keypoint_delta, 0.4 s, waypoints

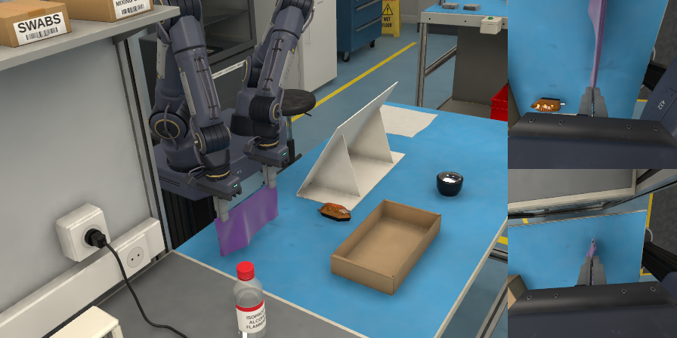R -143 746 1160, 0 100 0, -78 0 63, 2. L -15 746 1316, 0 100 0, -78 0 62, 2. Base. Camera 880, -4 47 88, 100 8 0

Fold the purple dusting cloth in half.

R502502498496500503504500497 L503502498502500497494500503 B500500500
